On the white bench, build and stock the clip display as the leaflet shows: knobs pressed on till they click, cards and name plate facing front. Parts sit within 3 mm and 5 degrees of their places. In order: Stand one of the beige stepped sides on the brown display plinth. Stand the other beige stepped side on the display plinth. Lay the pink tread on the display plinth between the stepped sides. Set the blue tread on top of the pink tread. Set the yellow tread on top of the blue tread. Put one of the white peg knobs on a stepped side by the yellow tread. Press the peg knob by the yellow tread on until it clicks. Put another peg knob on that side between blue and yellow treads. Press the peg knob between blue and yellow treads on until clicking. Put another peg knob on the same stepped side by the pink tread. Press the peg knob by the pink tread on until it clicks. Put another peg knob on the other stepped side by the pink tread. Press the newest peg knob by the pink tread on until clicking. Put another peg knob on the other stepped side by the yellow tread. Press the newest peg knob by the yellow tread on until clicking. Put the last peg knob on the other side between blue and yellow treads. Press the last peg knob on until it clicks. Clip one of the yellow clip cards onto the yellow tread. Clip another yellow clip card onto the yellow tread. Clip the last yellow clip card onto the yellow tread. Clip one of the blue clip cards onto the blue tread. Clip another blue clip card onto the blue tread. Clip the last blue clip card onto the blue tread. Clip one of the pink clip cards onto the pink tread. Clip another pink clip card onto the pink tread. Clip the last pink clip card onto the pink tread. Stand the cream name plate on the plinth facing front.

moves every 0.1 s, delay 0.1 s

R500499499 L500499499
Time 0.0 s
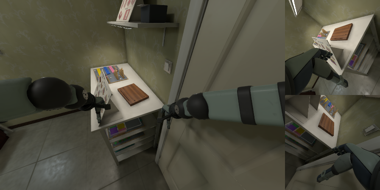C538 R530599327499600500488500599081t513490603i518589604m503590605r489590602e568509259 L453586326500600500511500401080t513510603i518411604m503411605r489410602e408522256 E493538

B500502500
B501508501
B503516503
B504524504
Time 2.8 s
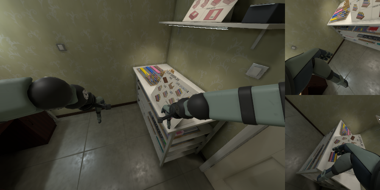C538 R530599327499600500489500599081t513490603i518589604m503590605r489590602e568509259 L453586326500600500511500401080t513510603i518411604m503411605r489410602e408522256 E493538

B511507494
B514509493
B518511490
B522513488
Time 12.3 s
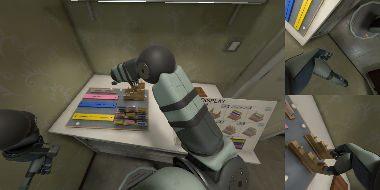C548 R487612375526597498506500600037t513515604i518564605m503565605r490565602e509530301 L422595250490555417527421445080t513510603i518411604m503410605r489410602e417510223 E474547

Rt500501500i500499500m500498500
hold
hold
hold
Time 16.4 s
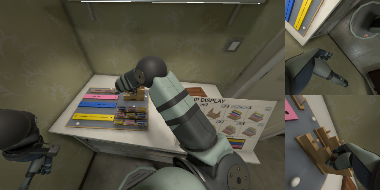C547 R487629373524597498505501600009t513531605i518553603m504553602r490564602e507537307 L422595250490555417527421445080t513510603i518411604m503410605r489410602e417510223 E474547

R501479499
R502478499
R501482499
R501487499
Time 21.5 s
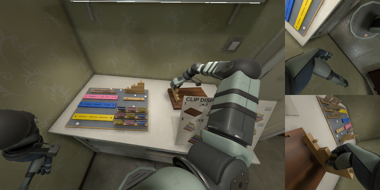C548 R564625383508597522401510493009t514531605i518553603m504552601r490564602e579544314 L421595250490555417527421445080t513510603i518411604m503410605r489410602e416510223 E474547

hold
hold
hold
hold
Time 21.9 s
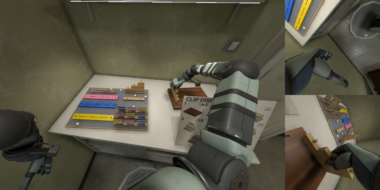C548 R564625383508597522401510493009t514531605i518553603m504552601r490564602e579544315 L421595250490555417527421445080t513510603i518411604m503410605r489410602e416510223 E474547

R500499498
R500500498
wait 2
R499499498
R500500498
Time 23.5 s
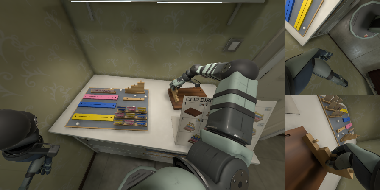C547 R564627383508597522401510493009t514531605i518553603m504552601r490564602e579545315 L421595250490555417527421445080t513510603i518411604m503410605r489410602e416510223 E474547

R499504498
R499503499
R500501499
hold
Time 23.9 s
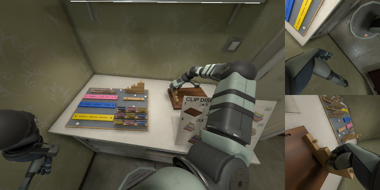C548 R564629383508597522401510493009t514531605i518553603m504552601r490564602e579546316 L421595250490555417527421445080t513510603i518411604m503410605r489410602e416510223 E474547

hold
hold
R499500498t500509497i500496499m500496498
Rt500499500i500499500m500499500
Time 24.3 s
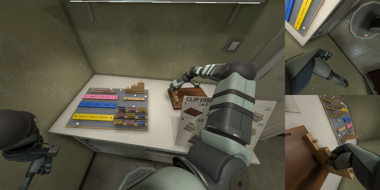C547 R564629383508597522401510493009t514531605i518553603m504552601r490564602e579546316 L421595250490555417527421445080t513510603i518411604m503410605r489410602e416510223 E474547

Ri500501500m500501500r500501500
hold
Rt500500499i500502500m500502500r500502500
Rr500502500
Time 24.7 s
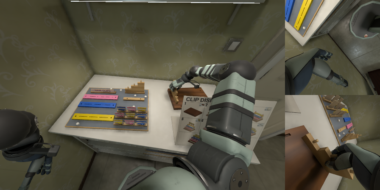C547 R564629383508597522401510493012t514529605i518554604m503553601r490565602e579546316 L421595250490555417527421445080t513510603i518411604m503410605r489410602e416510223 E474547

Rt500495500i500506501m500506501r500505500
R500497498t499488500i500511501m500511502r500508500
R500489498t499487500m500511503r500506500
R499481499i499506501r500503500
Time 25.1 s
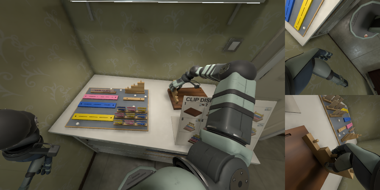C548 R564627383508597522401510493031t513520605i518564605m503563603r490572602e579545315 L421595250490555417527421445080t513510603i518411604m503410605r489410602e416510223 E474547

R499476499m500503502r500499500
R500476499i499500500m500500501r500498500
R500481499i500498500r500497500
R500486498m500498500r500497500
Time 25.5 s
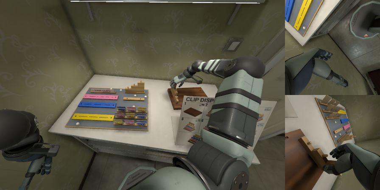C547 R564618383508597522401510493037t513515604i517565605m503566605r490571602e579541313 L421595250490555417527421445080t513510603i518411604m503410605r489410602e416510223 E474547

R500492498i500498500m500498500r500497500
Rm500498500r500497500
R499499499r500497500
Rr500497500
Rt500499500i500502500m500502500
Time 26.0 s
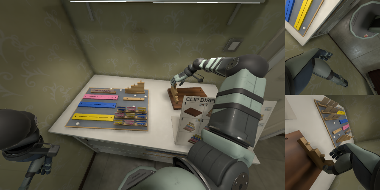C547 R564616383508597522401510493035t513515604i517563605m503563605r490566602e579540312 L421595250490555417527421445080t513510603i518411604m503410605r489410602e416510223 E474547

Rt500495500i500505500m500505500r500503500
Rt500492500i500508500m500508500r500507500
Rt500489500i500510500m500510500r500510500
Rt500488500i500511500m500511500r500511500
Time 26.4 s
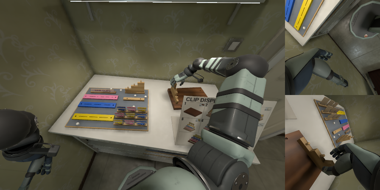C547 R564616383508597522401510493050t513508604i518571605m503571605r490572602e579540312 L421595250490555417527421445080t513510603i518411604m503410605r489410602e416510223 E474547

Rt500488500i500512500m500512500r500511500
Rt500488500i500511500m500512500r500511500
Rt500489499i500511499m500512500r500509500
Rr500508500
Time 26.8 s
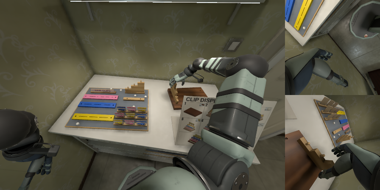C547 R564616383508597522401510493080t513493604i518586605m503585605r489585603e579540312 L421595250490555417527421445080t513510603i518411604m503410605r489410602e416510223 E474547

Rt500496499
hold
R498498498t500501500i500498500m500498500r500499500
R492496499500504500500t500505501i500495501m500494500r500495500
R485493501501509500500t500508501i500492501m500491500r500491500
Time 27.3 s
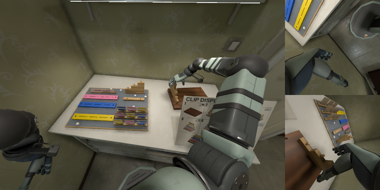C547 R564616383509597522401510494081t513491604i518587605m503589605r489589603e579539312 L421595250490555417527421445080t513510603i518411604m503410605r489410602e416510223 E474547

R478490502501514500500t500510501i500491501m500490500r500490499
R474488502501516501500t500511500i500490500m500489500r500490499
R472487502501517501500t500511500i500489500m500489500r500490500
R471488502501518501500t500511500i500489500m500489500r500489500
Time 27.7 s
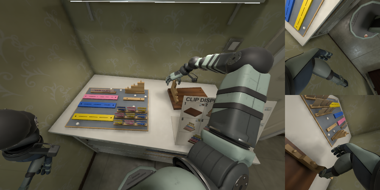C547 R554612385512597521402509515061t513503605i518576605m503576605r490577602e573531310 L421595250490555417527421445080t513510603i518411604m503410605r489410602e416510223 E474547

R472488503501518501500t500511500i500489500m500489500r500489500e488487495
R472488503501518501500t500504500i500499500m500499500r500494500
R472489502501518501500t500511499i500496500m500498500r500495500
R471490502502517501500t500500499m500498500r500499500
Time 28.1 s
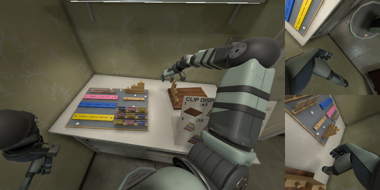C547 R542608386516597517409508542042t513513605i518567605m503567605r490566602e567525307 L421595250490555417527421445080t513510603i518411604m503410605r489410602e416510223 E474547

R471492503502517501500t500502500i500496500m500496500r500498500
R472494503501517501500t500506499i500495499
R472496503501518501500t500500501i500499500
R472498503502518501500t500499500m500499500
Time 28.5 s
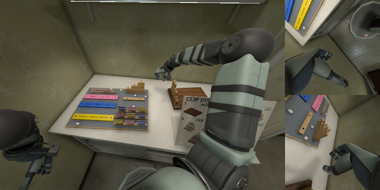C547 R530605388519597514424506565032t513518604i517562605m503564605r490564602e557522307 L421595250490555417527421445080t513510603i518411604m503410605r489410602e416510223 E474547

R472500502502517500500
R472500502501517500500
R471502503501518501500
R471503503502518501500
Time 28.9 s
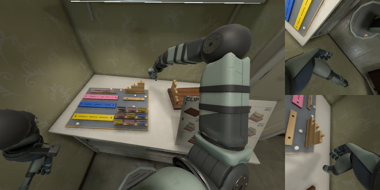C547 R517605390522597510444504583035t513515604i517563605m503563605r490564602e544522308 L421595250490555417527421445080t513510603i518411604m503410605r489410602e416510223 E474547

R472505503502517500500
R473507503501517500500
R473508503501518500500
R473508503502518500500
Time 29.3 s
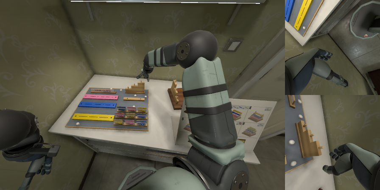C547 R505608391524597505469503595035t513515604i517563605m503563605r490564602e528527310 L421595250490555417527421445080t513510603i518411604m503410605r489410602e416510223 E474547

R472508503502517500500
R473508503501517500500
R475509502501516500500
R478511502502514500500
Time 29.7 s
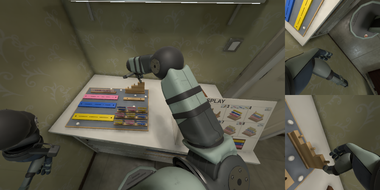C547 R493612393525597500495501600035t513515604i517563605m503563605r490564602e513539311 L422595250490555417527421444080t513510603i518411604m503410605r489410602e417510223 E474547

R487514500501508500500
R497516499
R502510499
hold
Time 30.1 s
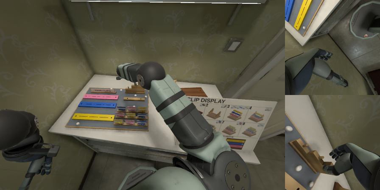C547 R488618394525597498506500600035t513515604i517563605m503563605r490564602e508546312 L422595250490555417527421444080t513510603i518411604m503410605r489410602e417510223 E474547

hold
hold
hold
hold
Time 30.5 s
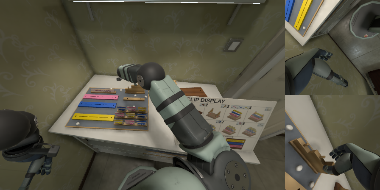C547 R488619394525597498505500600035t513515604i517563605m503563605r490564602e508546312 L422595250490555417527421444080t513510603i518411604m503410605r489410602e417510223 E474547

hold
R503499499
hold
hold
R501500499
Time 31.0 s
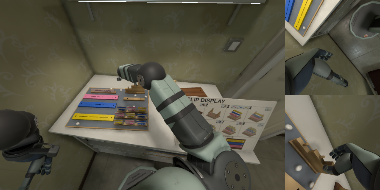C547 R488618394525597498505500600035t513515604i517563605m503563605r490564602e508546312 L422595250490555417527421445080t513510603i518411604m503410605r489410602e417510223 E474547

hold
R501501499
R500506498
R498513497
R498517498
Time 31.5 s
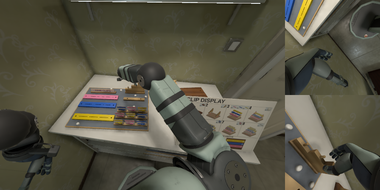C547 R488621394525597498505500600035t513515604i517563605m503563605r490564602e508547313 L422595250490555417527421445080t513510603i518411604m503410605r489410602e417510223 E474547

R500517499
R501515499501500501500
R501513498
R501507498
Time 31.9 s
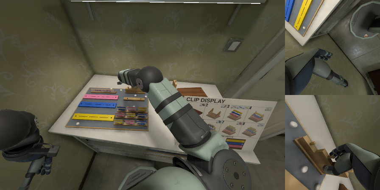C548 R487628393524597499505500600035t513515604i517563605m503563605r490564602e507551314 L422595250490555417527421445080t513510603i518411604m503410605r489410602e417510223 E474547

hold
hold
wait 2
Rt501510501i501496501m500496501
Rt501513500i501491499m500491498
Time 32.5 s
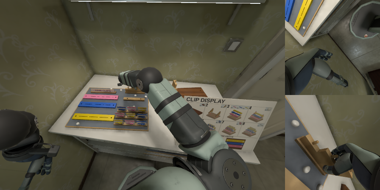C547 R487629393524597499505500600033t513517604i518563606m503562605r490564602e507551314 L422595250490555417527421445080t513510603i518411604m503410605r489410602e417510223 E474547

Rt501514498
Rt502516497i500491498m500491497
Rt502515496i500491497m500492496
Rt502513497i500491497m500492496
